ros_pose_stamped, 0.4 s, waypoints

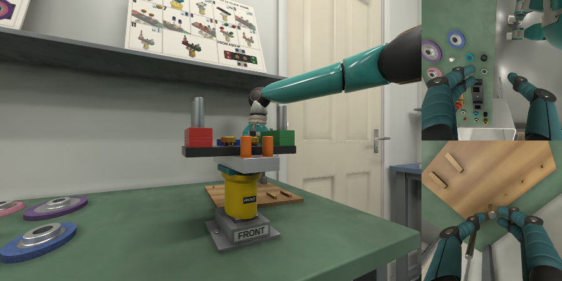R 593 -310 65, 6 7 -100, 64 76 9, 19, tips 0 -19 146, 12 18 147, -12 17 146. L 317 207 235, 1 -1 -100, -100 3 -1, 56, tips 0 37 146, 12 -36 147, -12 -36 147. Base. Head -18 0. Camera 185 -28 160, 95 -31 0, -31 -95 0
right_pose: {position: {x: 0.5934, y: -0.3103, z: 0.0655}, orientation: {x: 0.341, y: 0.939, z: 0.043, w: 0.017}}
right_gripper: {position: 0.0189}
right_thumb: {thumb_x: 0.0000, thumb_y: -0.0186, thumb_z: 0.1456}
right_index: {index_x: 0.0115, index_y: 0.0175, index_z: 0.1468}
right_middle: {middle_x: -0.0115, middle_y: 0.0172, middle_z: 0.1465}
left_pose: {position: {x: 0.3171, y: 0.2072, z: 0.2353}, orientation: {x: -0.696, y: 0.718, z: -0.006, w: 0.000}}
left_gripper: {position: 0.0562}
left_thumb: {thumb_x: 0.0000, thumb_y: 0.0372, thumb_z: 0.1455}
left_index: {index_x: 0.0115, index_y: -0.0361, index_z: 0.1467}
left_middle: {middle_x: -0.0115, middle_y: -0.0361, middle_z: 0.1468}
base: {forward: 0.0000, left: 0.0000, turn_left: 0.000}
head: {pan: -0.315, tilt: 0.001}

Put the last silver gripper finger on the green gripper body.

right_pose: {position: {x: 0.5935, y: -0.3103, z: 0.0561}, orientation: {x: 0.345, y: 0.937, z: 0.043, w: 0.017}}
right_gripper: {position: 0.0190}
right_thumb: {thumb_x: 0.0000, thumb_y: -0.0192, thumb_z: 0.1456}
right_index: {index_x: 0.0115, index_y: 0.0178, index_z: 0.1467}
right_middle: {middle_x: -0.0115, middle_y: 0.0177, middle_z: 0.1465}
left_pose: {position: {x: 0.3170, y: 0.2071, z: 0.2354}, orientation: {x: -0.696, y: 0.718, z: -0.006, w: 0.000}}
left_gripper: {position: 0.0564}
left_thumb: {thumb_x: 0.0000, thumb_y: 0.0371, thumb_z: 0.1456}
left_index: {index_x: 0.0115, index_y: -0.0365, index_z: 0.1468}
left_middle: {middle_x: -0.0115, middle_y: -0.0364, middle_z: 0.1468}
head: {pan: -0.313, tilt: 0.001}
